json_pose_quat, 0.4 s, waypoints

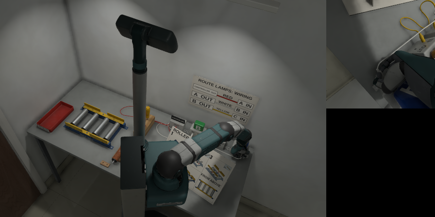R 624 306 34, 63 -17 -76, -70 31 -65, 0, tips 21 36 106, 19 56 108, 7 45 63. Base. Camera -94 -544 1473, 12 67 -73, 99 -10 7
{"arm": {"position": [0.624, 0.306, 0.034], "rotation": [0.227, -0.526, 0.777, -0.262], "gripper": 0.000, "thumb": [0.021, 0.036, 0.106], "index": [0.019, 0.056, 0.108], "middle": [0.007, 0.045, 0.063]}, "base": [0.000, 0.000, 0.000]}

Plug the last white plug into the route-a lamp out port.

{"arm": {"position": [0.626, 0.309, 0.036], "rotation": [0.230, -0.525, 0.776, -0.262], "thumb": [0.020, 0.052, 0.097], "index": [0.022, 0.040, 0.097]}, "base": [0.000, 0.000, 0.001]}
